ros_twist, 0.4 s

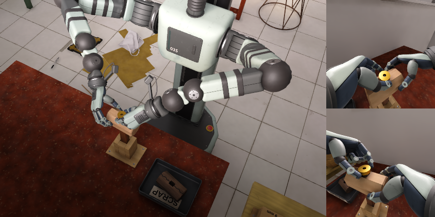R 504 -86 240, 1 74 -67, 100 -2 -1, 50, tips 13 7 105, 17 69 105, 4 69 105, -11 67 102. L 508 -50 279, -16 -69 -70, -98 21 1, 19, tips 13 -16 105, 13 -59 105, 5 -38 53, -8 -36 47. Base. Camera 911 272 1087, -51 -22 -83, -46 89 5

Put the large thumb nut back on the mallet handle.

right_twist: {linear: {x: 0.000, y: 0.001, z: 0.000}, angular: {x: 0.00, y: 0.00, z: 0.00}}
right_gripper: {position: 0.035}
right_thumb: {thumb_x: -0.003, thumb_y: -0.002, thumb_z: 0.000}
right_index: {index_x: 0.000, index_y: 0.000, index_z: 0.000}
right_middle: {middle_x: 0.000, middle_y: 0.000, middle_z: 0.000}
right_ring: {ring_x: 0.002, ring_y: -0.002, ring_z: 0.001}
left_twist: {linear: {x: -0.004, y: 0.001, z: 0.001}, angular: {x: 0.34, y: -0.04, z: 0.09}}
left_gripper: {position: 0.030}
left_thumb: {thumb_x: -0.001, thumb_y: 0.017, thumb_z: -0.001}
left_index: {index_x: 0.000, index_y: -0.026, index_z: 0.000}
left_middle: {middle_x: 0.000, middle_y: 0.002, middle_z: 0.015}
left_ring: {ring_x: 0.000, ring_y: 0.007, ring_z: 0.017}
cmd_vel: {linear: {x: 0.000, y: 0.000}, angular: {z: 0.000}}
